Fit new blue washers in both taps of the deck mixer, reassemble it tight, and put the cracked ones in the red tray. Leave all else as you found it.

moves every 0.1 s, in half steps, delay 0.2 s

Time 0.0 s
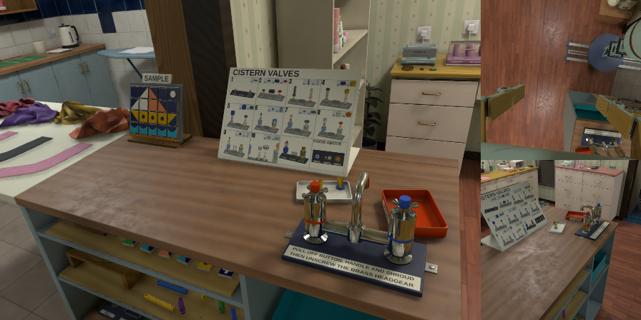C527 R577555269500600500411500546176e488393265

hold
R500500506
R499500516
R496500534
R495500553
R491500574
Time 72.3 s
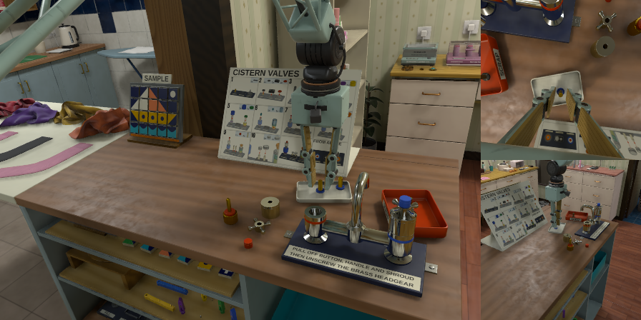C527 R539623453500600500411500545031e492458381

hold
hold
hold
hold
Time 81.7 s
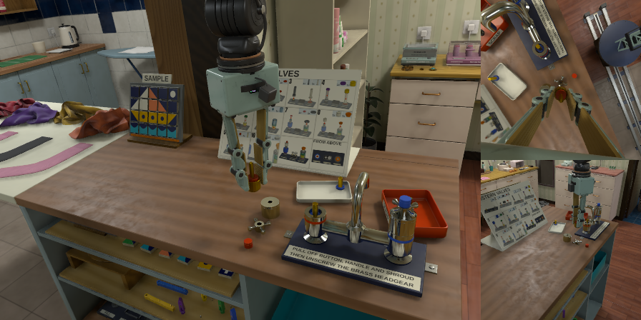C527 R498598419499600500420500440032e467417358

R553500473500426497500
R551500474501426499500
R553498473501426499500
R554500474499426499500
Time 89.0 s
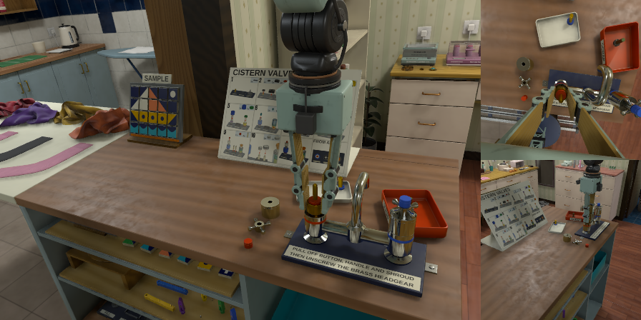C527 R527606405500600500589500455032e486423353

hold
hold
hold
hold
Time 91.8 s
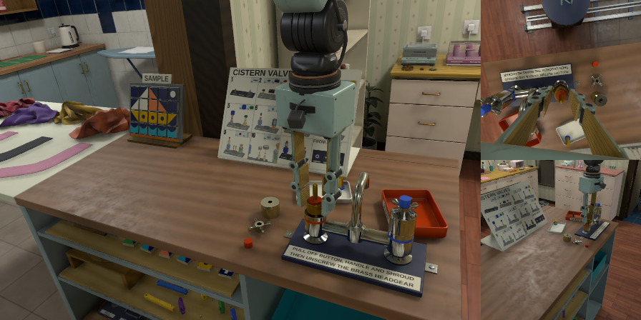C527 R527606405500600500417500555046e486423353

R500500500500416500500
R500500500500416500500
R500500500500416500500
R500500500500416500500
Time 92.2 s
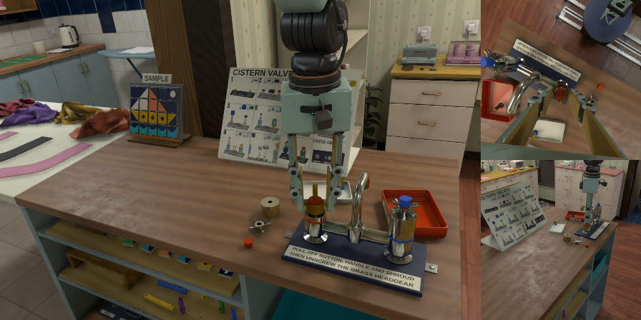C527 R527606405500600500400500497046e486423353

R500500500500416500500
R500500500500416500500
R500498500500416500500
R500500500500416500500
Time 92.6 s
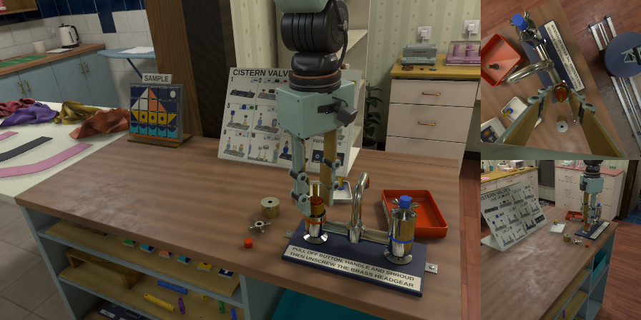C527 R527606405500600500420500440046e486423353

R500500500500416500500
R500500500501414499500
R500500500501416499500
R500500500500416500500
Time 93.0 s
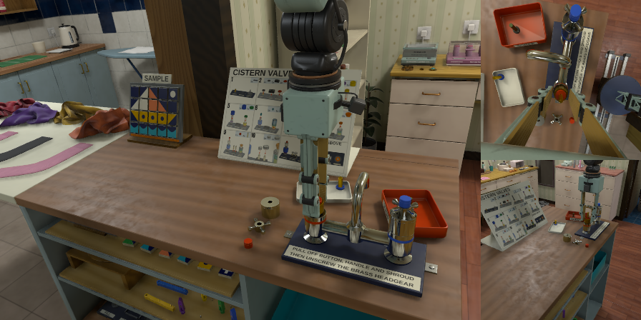C527 R527605405500600500470500404046e486423353

R500500500500424500500
R500500500500440500500
R500500500500462500500
R500500500500484500500
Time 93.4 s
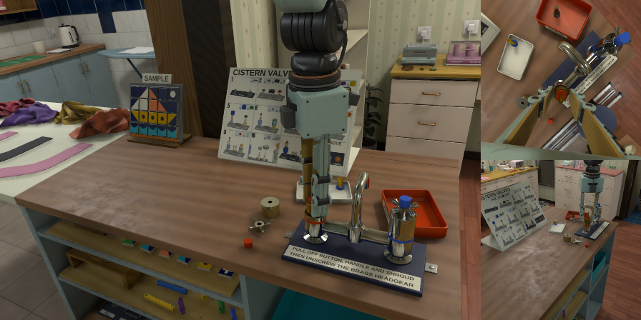C527 R527605405500600500524500403046e486423353

R500500500500496500500
hold
R500500500500500500478
hold
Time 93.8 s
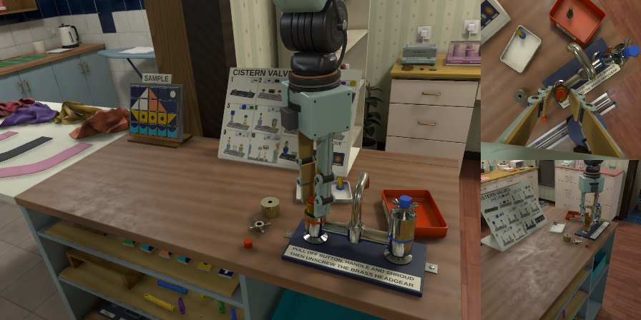C527 R527605405500600500532500405046e486423353

hold
hold
hold
hold
R500502500500508500490
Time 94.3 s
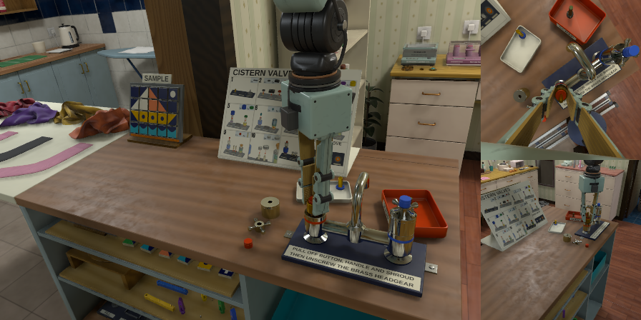C527 R527605405500600500532500405033e486423353

R500502500500524500490
R500504500500544500500
R500504500500566500500
R500504500500580500500
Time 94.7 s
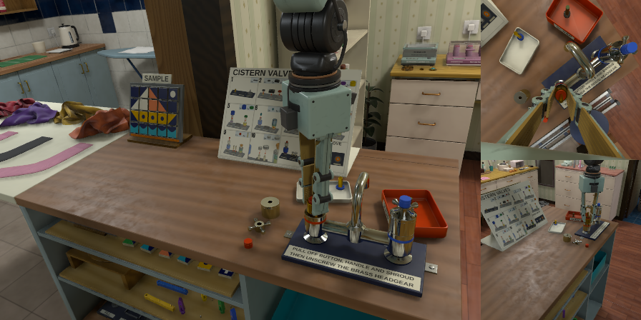C527 R527605405500600500521500402032e486423353

R500504500500584500500
R500504500500584500500
R500504500500586500500
R500504500500586500500
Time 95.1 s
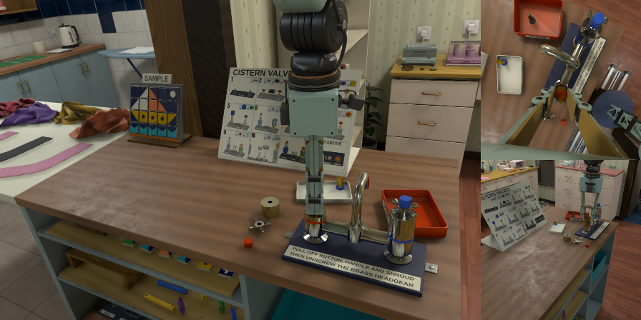C527 R527606405500600500465500406032e486423353

R500504500500586500500
R500504500500586500500
R500504500500586500500
R500504500500586500500
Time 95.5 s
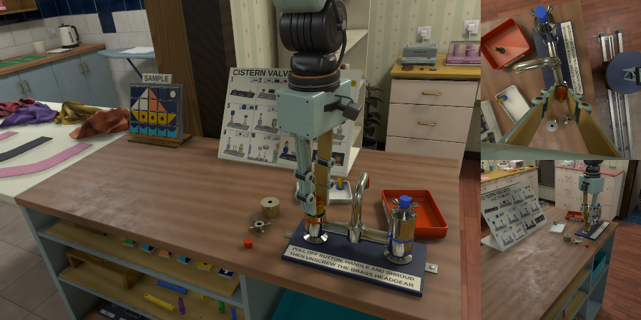C527 R527606405500600500417500444032e486423353

R500504500500586500500
R500504500500586500500
R500504500500586500500
R500504500501586501500
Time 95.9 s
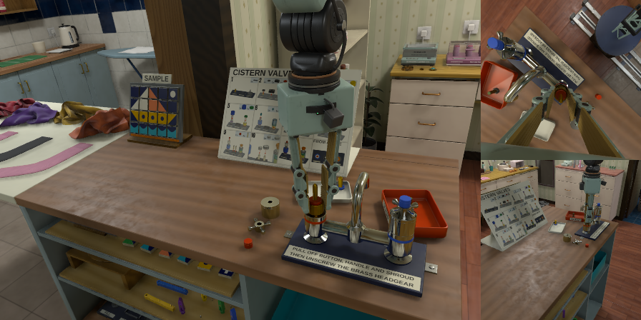C527 R527606405500600500400500503032e486423353

R500504500500586500500
R500504500500586500500
R500502500500584500500
R500502500500584500500
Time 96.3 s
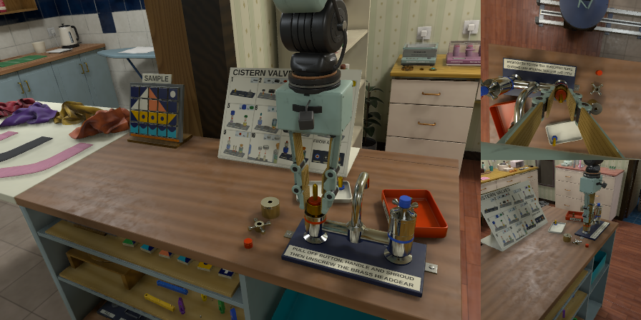C527 R527606405500600500420500560032e486423353

R500502500500586500500
R500502500500586500500
R500502500500584500500
R500502500500584500500
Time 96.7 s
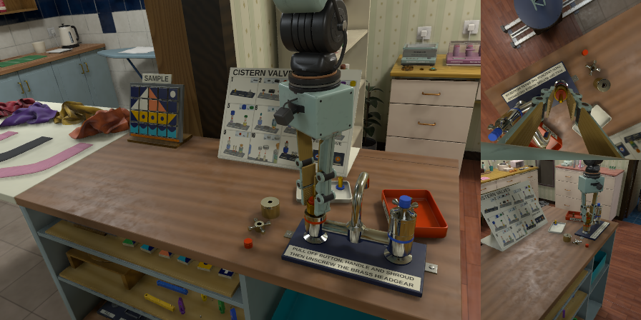C527 R527606405500600500471500596032e486424353

R500502500500586500500
R500502500500586500500
R500502500500584500500
R500502500500584500500
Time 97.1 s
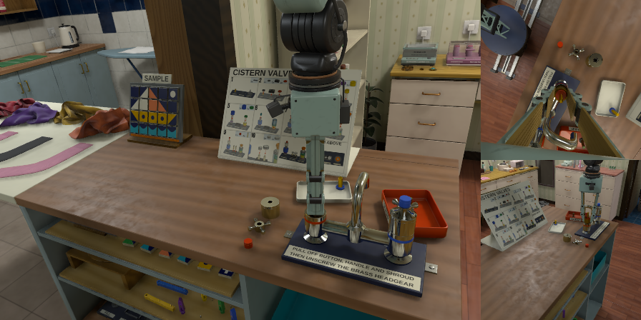C527 R527606405500600500532500595032e486424353

R500502500500584500500
R500502500500584500500
R500502500500584500500
R500502500500584500500
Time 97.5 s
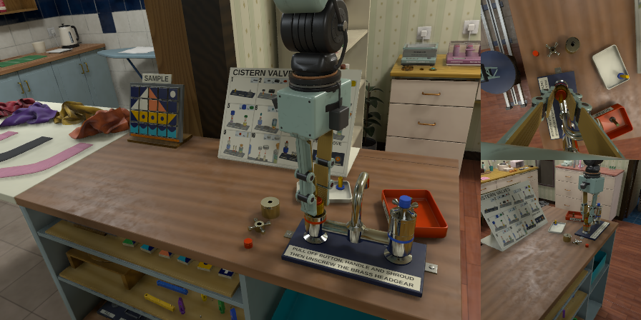C527 R527606405500600500581500559032e486424353

R500502500500584500500
R500502500500584500500
R500502500500584500500
R500502500500570500500
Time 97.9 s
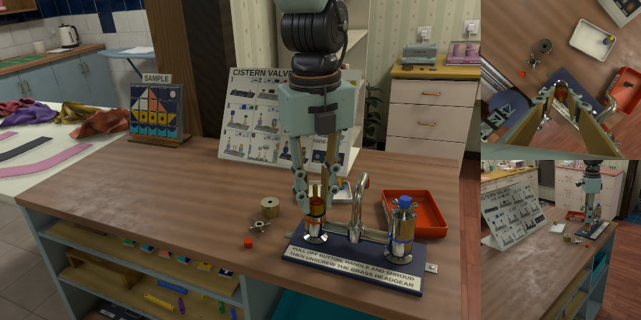C527 R527606405500600500600500502032e486424353

R500502500500552500500
R500502500500530500500
hold
hold
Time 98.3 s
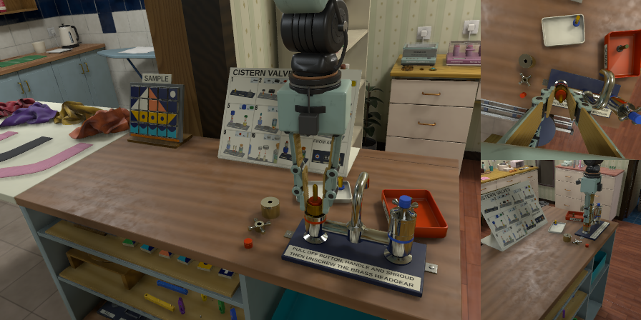C527 R527606405500600500590500457032e486424353

R500502500500498500512
hold
hold
hold
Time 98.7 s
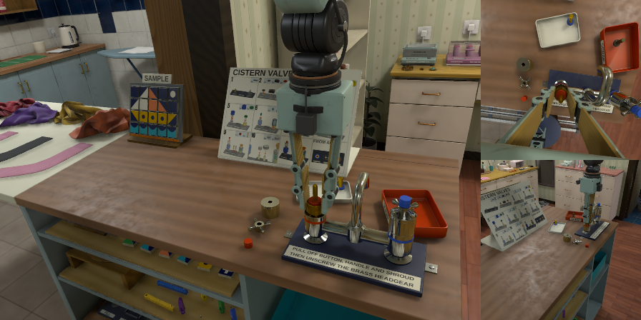C527 R527606405500600500589500455035e486424353

hold
R500498500500486500500
R500498500500470500500
R500498500500446500500
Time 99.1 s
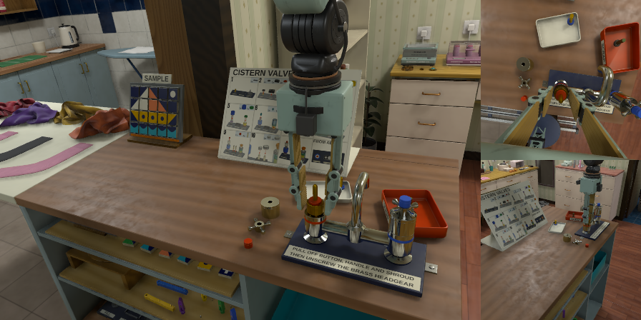C527 R527606405500600500591500458045e486424353

R500498500500428500500
R500500500500418500500
R500500500500416500500
R500500500500416500500
